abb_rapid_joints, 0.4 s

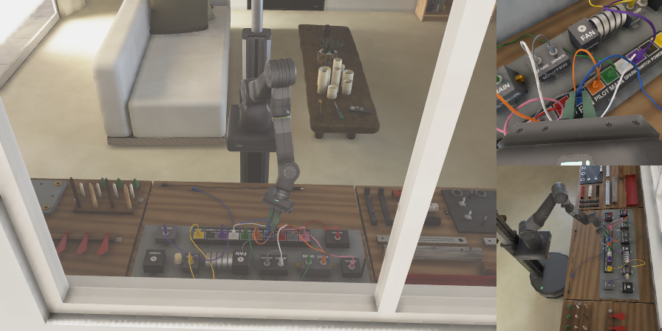R joints -15 58 92 -80 24 120, 687 69 82, 49 -28 -83, -50 -87 0, 11. Torso joints 524. Base. Camera 1991 12 1422, -78 -2 -63, -3 100 0
MoveAbsJ [-15.4,58.5,91.5,-80.3,24.1,119.5], vmax, fine, tool0;
g_MoveTo 10.6;
Set_torso [523.7];
Set_base [0.0,0.0,0.0];

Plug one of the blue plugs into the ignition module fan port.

MoveAbsJ [-14.7,60.8,91.4,-86.0,23.4,124.9], vmax, fine, tool0;
g_MoveTo 0.0;
Set_base [0.2,0.0,0.0];
